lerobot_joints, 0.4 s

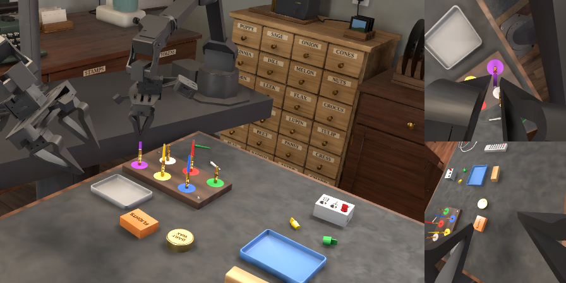R joints 20 9 98 29 40 147, 514 -234 201, 42 49 -77, 62 -77 -15, 66. L joints 61 34 71 0 74 113, 302 24 93, 0 -1 -100, -79 62 0, 14. Camera 1185 -601 597, -65 63 -42, 65 75 10
{"right_j1.pos": 20.4, "right_j2.pos": 9.3, "right_j3.pos": 98.0, "right_j4.pos": 29.0, "right_j5.pos": 40.3, "right_j6.pos": 147.3, "right_grip.pos": 100, "left_j1.pos": 61.4, "left_j2.pos": 33.9, "left_j3.pos": 71.3, "left_j4.pos": 0.2, "left_j5.pos": 74.5, "left_j6.pos": 113.3, "left_grip.pos": 21}

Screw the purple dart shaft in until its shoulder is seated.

{"right_j1.pos": 20.4, "right_j2.pos": 9.3, "right_j3.pos": 98.0, "right_j4.pos": 29.0, "right_j5.pos": 40.3, "right_j6.pos": 147.3, "right_grip.pos": 100, "left_j1.pos": 61.4, "left_j2.pos": 33.9, "left_j3.pos": 71.3, "left_j4.pos": 0.2, "left_j5.pos": 74.4, "left_j6.pos": 160.5, "left_grip.pos": 20}
